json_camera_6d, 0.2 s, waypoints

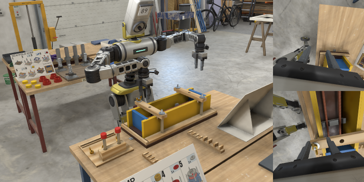R 48 28 1509, 6 92 40, 60 29 -75, 53. L 452 -168 1823, 5 92 39, 45 32 -83, 50. Base. Camera 1604, -5 -92 -39
{"right": {"position": [0.048, 0.028, 1.509], "rotation": [0.799, -0.280, 0.532, 0.599, 0.288, -0.747], "gripper": 0.053}, "left": {"position": [0.452, -0.168, 1.823], "rotation": [0.892, -0.214, 0.398, 0.449, 0.325, -0.832], "gripper": 0.050}, "base": [0.000, 0.000, 0.000]}

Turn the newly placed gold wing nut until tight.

{"right": {"position": [0.062, 0.036, 1.489], "rotation": [0.819, -0.274, 0.505, 0.570, 0.289, -0.769], "gripper": 0.052}, "left": {"position": [0.452, -0.168, 1.822], "rotation": [0.896, -0.210, 0.392, 0.442, 0.325, -0.836], "gripper": 0.050}, "base": [0.000, 0.000, 0.000]}
